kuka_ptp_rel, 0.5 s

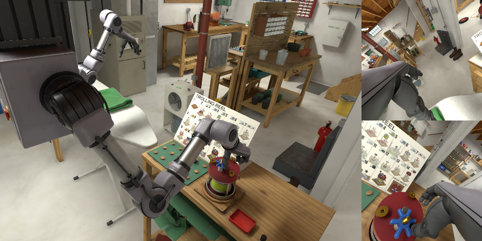R joints 16 25 107 19 -86 13, 543 -402 182, 1 0 -100, 99 -12 1, 57, tips 15 13 124, 24 85 126, 5 85 125, -11 40 66, -27 38 59. L joints 53 27 97 28 -112 3, 593 424 415, 0 0 -100, -100 0 0, 96, tips 15 12 123, 26 -105 124, 5 -106 125, -16 -106 122, -40 -102 103. Torso joints 804. Base. Camera -146 -771 805, 61 61 -51, 73 -68 7

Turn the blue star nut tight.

R: PTP_REL {A1 -0.40, A2 -6.26, A3 3.83, A4 -3.01, A5 -3.52, A6 -4.67}
R: GRIP(61.8)
R: SET_thumb({thumb_x -0.5, thumb_y -2.3, thumb_z 0.1})
